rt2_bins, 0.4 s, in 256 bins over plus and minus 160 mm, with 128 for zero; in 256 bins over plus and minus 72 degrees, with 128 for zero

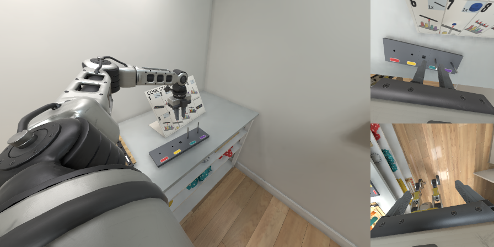R 374 -152 392, 0 0 -100, 0 -100 0, 110. L 435 504 168, 0 0 -100, 100 -6 0, 30. Base. Head 49 38. Camera 96 66 552, 51 60 -62, 76 -65 0

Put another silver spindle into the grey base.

0 128 128 128 128 128 128 0 57 158 128 128 128 129 186 128 128 128 128 128
